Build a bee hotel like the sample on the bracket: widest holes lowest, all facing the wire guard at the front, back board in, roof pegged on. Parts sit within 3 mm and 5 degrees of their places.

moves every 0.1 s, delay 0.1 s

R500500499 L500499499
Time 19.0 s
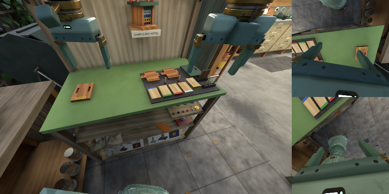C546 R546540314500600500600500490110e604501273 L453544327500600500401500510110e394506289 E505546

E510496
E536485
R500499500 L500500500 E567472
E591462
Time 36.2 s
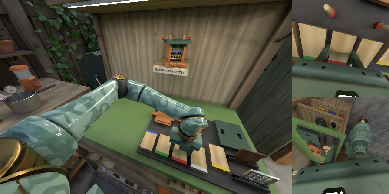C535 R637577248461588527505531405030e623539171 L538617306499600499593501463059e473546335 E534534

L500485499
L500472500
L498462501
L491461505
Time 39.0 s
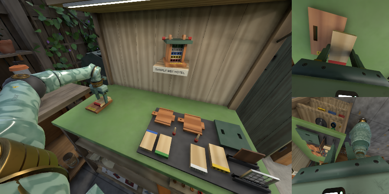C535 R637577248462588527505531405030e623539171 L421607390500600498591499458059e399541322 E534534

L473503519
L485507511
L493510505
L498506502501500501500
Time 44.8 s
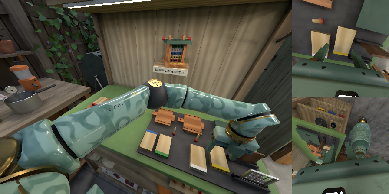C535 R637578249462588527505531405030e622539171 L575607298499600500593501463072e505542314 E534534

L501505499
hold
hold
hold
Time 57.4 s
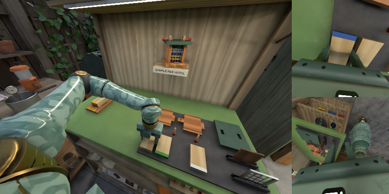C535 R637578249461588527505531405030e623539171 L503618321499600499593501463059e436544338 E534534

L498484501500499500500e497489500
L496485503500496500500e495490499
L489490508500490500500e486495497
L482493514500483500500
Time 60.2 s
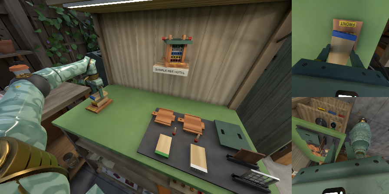C535 R637577248462588527505531405030e623539171 L416597395500600499414501552059e403541325 E534534

L495514505501495500500
L499513502
L501508500
hold
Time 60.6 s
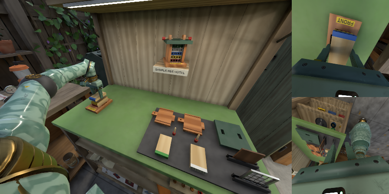C535 R637577248462588527505531405030e623539171 L413602398500600499409500542059e405543327 E534534

hold
hold
L500503501
L500506501
L500507501500499500500
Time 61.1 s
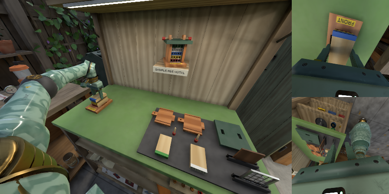C535 R637577249462588527505531405030e623539171 L413604398500600499410500543059e406543327 E534534

L499504500
hold
L499500499
hold
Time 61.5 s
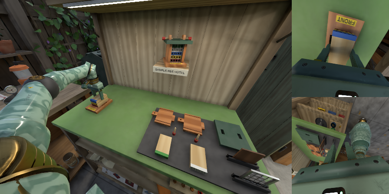C535 R637577249462588527505531405030e623539171 L413606399500600499409500542059e406544327 E534534

hold
L500500500500501501500
hold
L501500500
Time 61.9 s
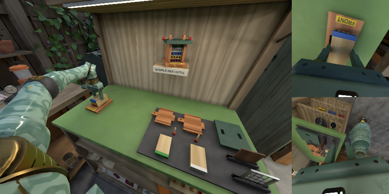C535 R637577249462588527505531405030e623539171 L413606399500600499409500542059e406544327 E534534

L500500500
hold
hold
L500500500500500500513
hold
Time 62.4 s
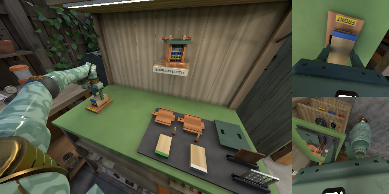C535 R637577249461588527505531405030e623539171 L413606399499600499410500543059e406544327 E534534

hold
hold
L499495499
L499489499
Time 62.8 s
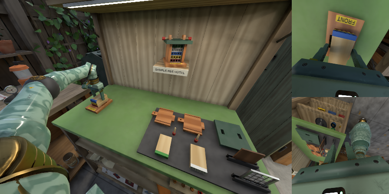C535 R637577249461588527505531405030e623539171 L413606399499600499410500543072e406544327 E534534

L502482498500501500500
L506476496499503500500
L515479490499509500500
L526489482500516500500
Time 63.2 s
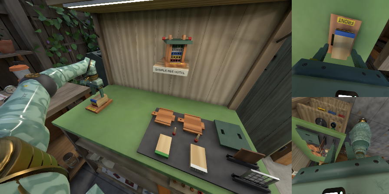C535 R637577249462588527505531405030e623539171 L415598398499600499411500546072e405542327 E534534

L537497474500523500500
L547500468499529499500
L552501464499532499500
L554501463499533499500
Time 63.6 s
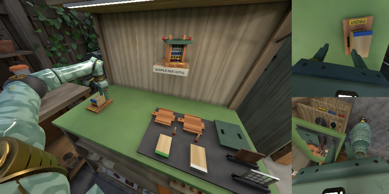C535 R637577249461588527505531405030e623539171 L431597386499600500433500574072e399541322 E534534

L554501463499533499500e501497501
L553501463499533500500e506494505
L554501463499533500500
L555501463499533499500
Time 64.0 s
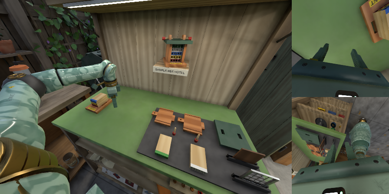C535 R637577248461588527505531405030e623539171 L454597371498600500475500597072e399540322 E534534

L554501463499533499500
L553502463499533499500
L554502463499533499500
L555501462499533499500
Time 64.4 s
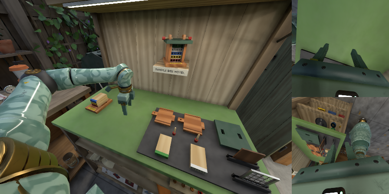C535 R637577248462588527506531405030e623539171 L476597355499600500523500597072e408539328 E534534

L555501462499533499500
L554501462499534499500e545493516
L554501462499533500500e548491514
L554501463500533499500
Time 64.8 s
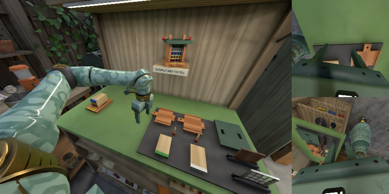C535 R637577249462588527506531405030e623539171 L498598340499600499566501575072e424537335 E534534

L554502463500533499500
L554501462499533499500
L555501462499533499500
L555501462500533499500
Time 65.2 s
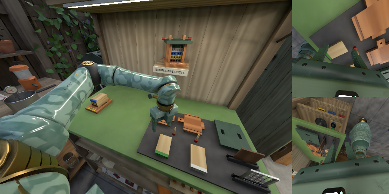C535 R637578249462588527506531405030e623539171 L521599324499600500593501536072e448535339 E534534

L554501462500533499500
L553501462499533499500
L550502465499531499500
L544503469500527499500
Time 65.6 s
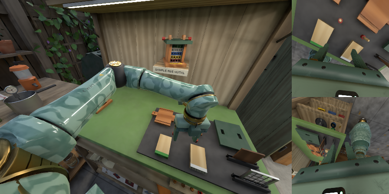C535 R637578249462588527506531405030e623539171 L543599309499600499599501488072e473534334 E534534

L533509476500520499500
L520518485500513499500
L510523493500507499500
L504521497
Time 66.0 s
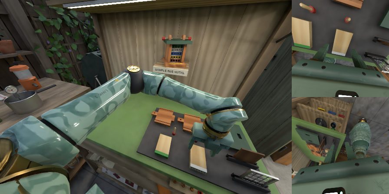C535 R637578249462588527505531405030e622539171 L555605300499600500593501463072e488536327 E534534

L501514499
hold
L500501500
L500500500
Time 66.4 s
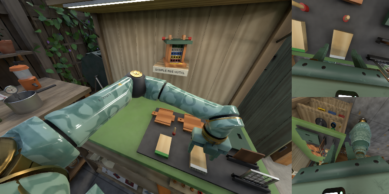C535 R637578249462588527505531405030e623539171 L555610300500600500593500462072e490540327 E534534

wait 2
L499504499
L498508498
L498512499
L499513499
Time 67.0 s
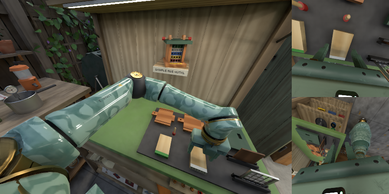C535 R637578249461588527505531405030e623539171 L555612300500600500593500462072e490541327 E534534

L499513499
L500510500
L500506500
hold
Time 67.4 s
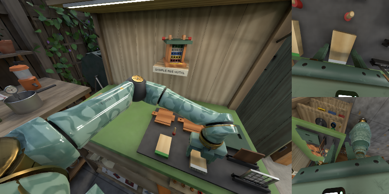C535 R637578249461588527505531405030e623539171 L555617300499600500593500462072e490544327 E534534

hold
hold
L499499500500500500460
L499499500500500500460
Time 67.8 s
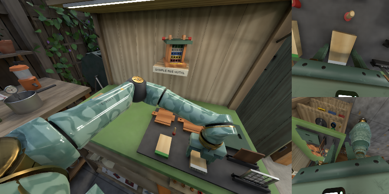C535 R637578249461588527505531405030e623539171 L555617299500600500593500462071e490545326 E534534

L500499500500500500460
L500499500500500500490
L500496499500500500490
L499490499500500500490
L499480499
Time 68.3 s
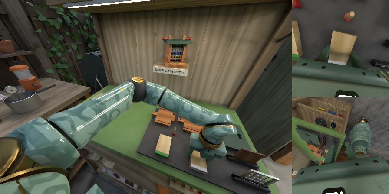C535 R637578249461588527505531405030e623539171 L555617300499600500593500462059e490544326 E534534

L499468500
L496461502
L490461506499500500500
L480470513
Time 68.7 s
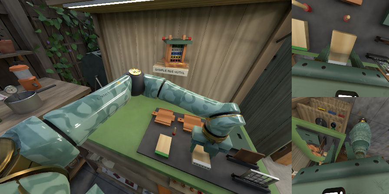C535 R637578249461588527505531405030e623539171 L554605300500600500593500462059e489537327 E534534

L468482522
L459491528
L453496532
L450499534
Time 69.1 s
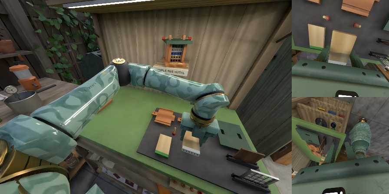C535 R637578249461588527505531405030e623539171 L542596308500600499593499462059e475531333 E534534

L449500534500501501500
L449500534
L449500534
L449500535
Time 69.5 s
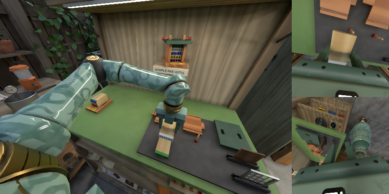C535 R637578249461588527505531405030e623539171 L521596323500600499592499461059e451530338 E534534

L449500535501501500500
L449500534
L449500534
L449500535
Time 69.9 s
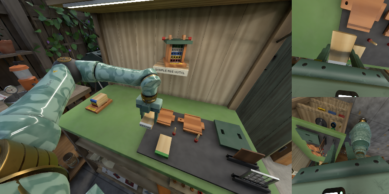C535 R637578249461588527505531405030e623539171 L500596337501600499592499460059e428531336 E534534

L449500535500501501500e462502485
L448501535e465503484
L448500535e469505485
L449500534
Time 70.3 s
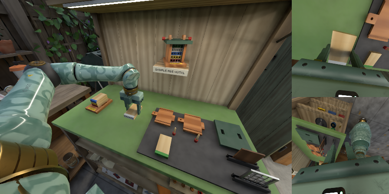C535 R637577249461588527505531405030e623539171 L479596352501600499591499459059e411533329 E534534

L449500535
L448500535501501501500
L448500535
L448500535
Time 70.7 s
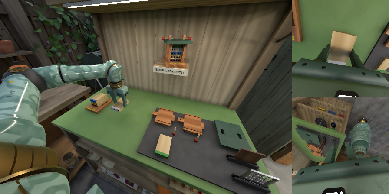C535 R637577248461588527505531405030e623539171 L458596367501600499591498459059e401536323 E534534

L448500535
L449500534
L449500534501501501500
L450499534e508495507
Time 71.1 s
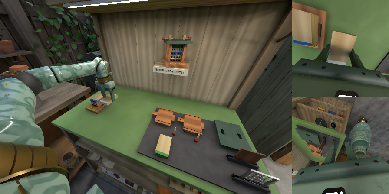C535 R637577248461588527505531405030e623539171 L437596382501600499591498459059e398538321 E534534

L452499532
L459499527
L469501520
L481503514501501502500
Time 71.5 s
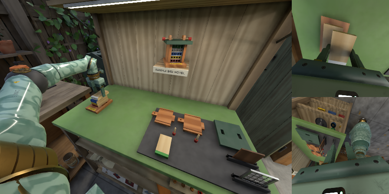C535 R637578249462588527505531405030e623539171 L418596395502600498591498458059e403537325 E534534

L490507507
L496508502
hold
hold
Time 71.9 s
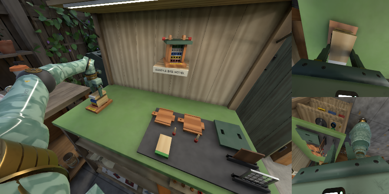C535 R637578249462588527505531405030e623539171 L413599399500600499590499457059e406538327 E534534

hold
L501503500
L501507499
L501507499
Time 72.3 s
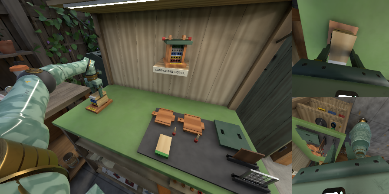C535 R637578249462588527505531405030e623539171 L413600399500600499590500457059e407538327 E534534

L500505500
hold
hold
hold
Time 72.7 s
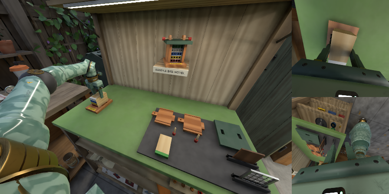C535 R637578249462588527505531405030e623539171 L413602399500600499590500457059e407539327 E534534

L499499499500500500513
hold
L500500499
hold
L500499500
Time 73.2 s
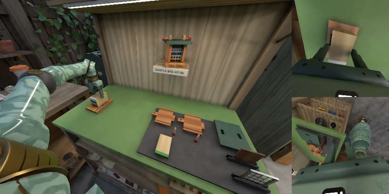C535 R637578249461588527505531405030e623539171 L413602398500600499590500457072e406539327 E534534

L500492500
L500484499
L502475497
L505470495
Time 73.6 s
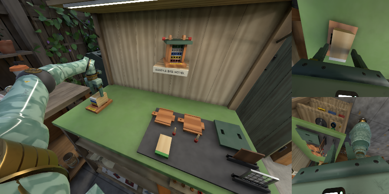C535 R637578249461588527505531405030e623539171 L413598398500600499590500457072e406538327 E534534

L515477488
L525490479499499500500
L536500471
L545506465
